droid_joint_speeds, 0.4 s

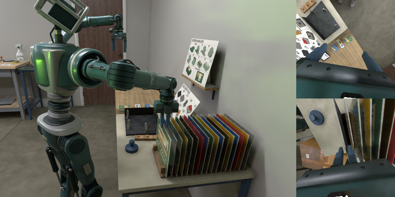R joints 70 111 -85 117 -89 75 -44, 248 -513 224, -1 2 -100, 76 -65 -2, 15. L joints 131 15 -113 66 -50 97 -134, 503 89 515, 0 0 -100, 0 100 0, 110. Torso joints 505. Base. Camera -432 -952 651, 73 59 -34, 64 -77 4

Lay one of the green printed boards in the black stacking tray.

[0.03, -0.05, -0.14, -0.02, -0.07, -0.08, 0.03, 0.86, 0.00, 0.00, 0.00, 0.00, 0.00, 0.00, 0.00, 0.00, -0.001, 0.000, 0.000, 0.000]
